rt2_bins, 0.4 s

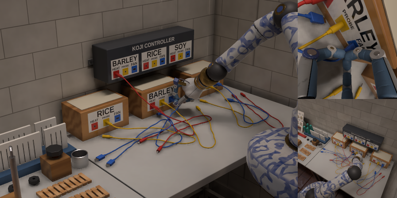R 701 -61 848, 74 13 -67, 42 -85 30, 1, tips 0 -13 133, 3 0 130, -8 4 131. Base. Camera -499 1107 1548, 70 -60 -38, -65 -76 -1

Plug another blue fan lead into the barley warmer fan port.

0 119 129 128 129 129 129 255 128 128 128 128 128 128 128 128 128 129 128 128
